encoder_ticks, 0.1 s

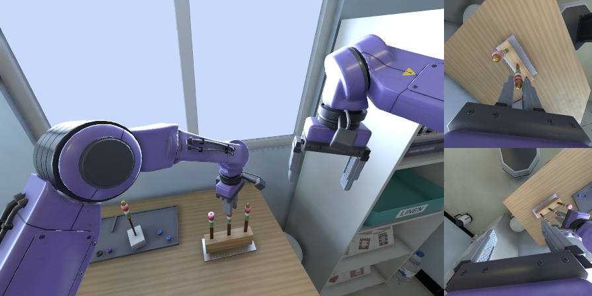R joints 140 24 69 80 90 125 -172, 478 -101 449, 0 0 -100, 0 100 0, 94. L joints 138 -2 22 82 5 -69 116, 558 99 216, 0 0 -100, -95 32 0, 21. Torso joints 719. Base. Camera 137 21 699, 83 21 -51, 24 -97 0
3638,2325,2829,2958,3069,3465,87,94,3621,2021,2295,2976,2099,1261,3368,21,719,0,0,2048

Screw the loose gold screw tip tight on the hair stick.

3638,2325,2830,2959,3069,3465,87,94,3622,2018,2292,2976,2103,1261,3377,0,719,0,0,2048
